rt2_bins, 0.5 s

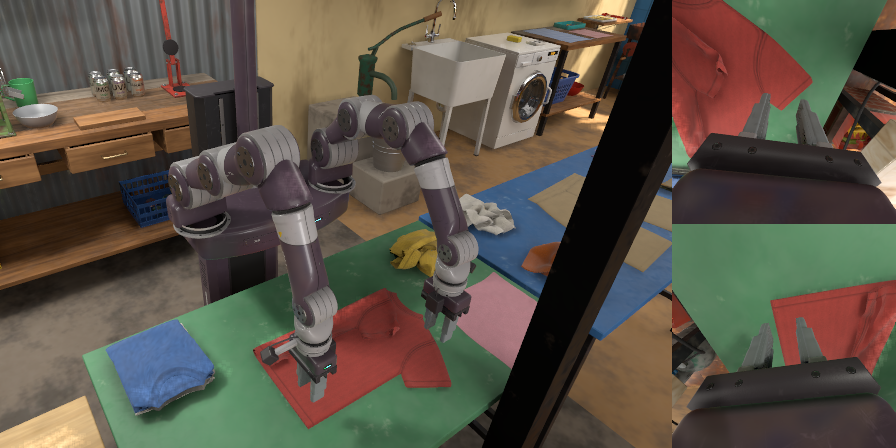R 472 -157 900, 0 0 -100, -100 0 0, 34. L 526 152 934, 1 0 -100, 100 0 1, 38. Base. Camera 981 -538 1709, -65 53 -55, 60 80 6

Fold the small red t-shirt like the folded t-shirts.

0 133 128 101 128 128 128 162 151 126 94 128 128 128 151 128 128 128
